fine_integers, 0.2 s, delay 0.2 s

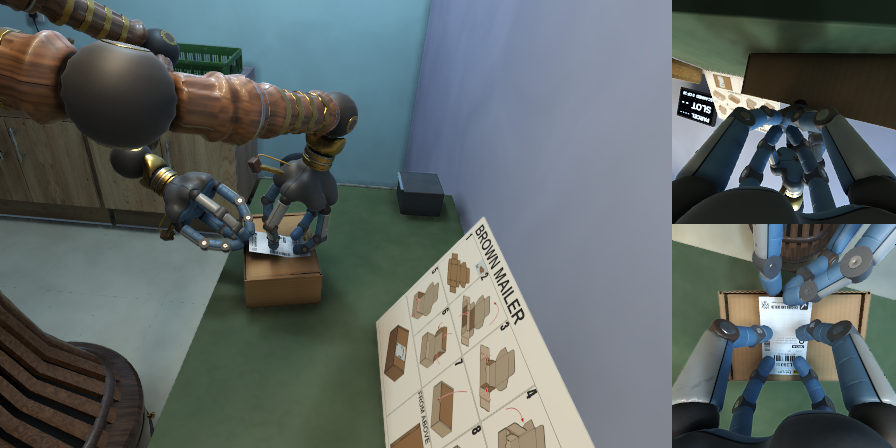R 701 -33 900, -31 -1 -95, 64 74 -22, 51, tips 0 -36 179, 36 0 179, -1 35 178, -35 1 178. L 611 -36 909, 79 -46 -39, -3 61 -79, 14, tips 0 17 179, 17 0 179, 0 -16 178, -17 0 179. Base. Camera 667 -807 1453, 15 82 -55, 99 -13 6
70130,-3347,90042,-10247,-26511,1808,5128,0,-3595,17874,3601,46,17861,-120,3493,17832,-3499,58,17828,61095,-3644,90900,-5294,20537,-9843,1405,0,1725,17898,1740,-35,17859,32,-1641,17825,-1697,15,17882,0,0,0

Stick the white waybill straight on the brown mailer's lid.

70183,-3517,88989,-10227,-26409,1900,7147,0,-3559,17883,3633,58,17870,-621,5494,18432,-5400,663,18430,60613,-3693,90837,-5300,20547,-9845,1429,0,1772,17869,1705,-37,17841,20,-1686,17847,-1714,-8,17888,5,-21,-2
